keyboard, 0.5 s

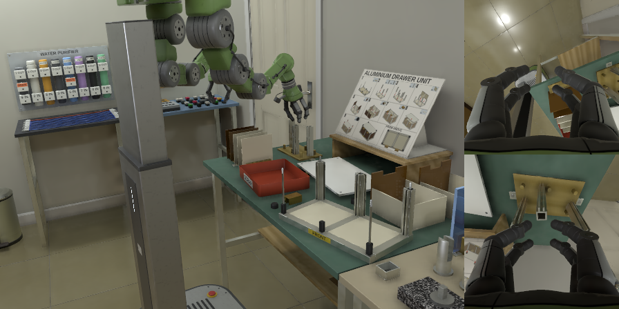R 269 444 1879, 27 95 15, -50 1 87, 29, tips 18 -23 147, 18 22 147, -18 22 146, -18 -23 146. L -84 382 2074, 0 100 0, 100 0 -8, 40, tips 18 28 147, 18 -28 147, -18 -28 147, -18 27 146. Base. Camera 621, -2 30 95, 100 6 0

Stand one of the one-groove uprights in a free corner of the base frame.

R> a1 f1 w1 L> x1
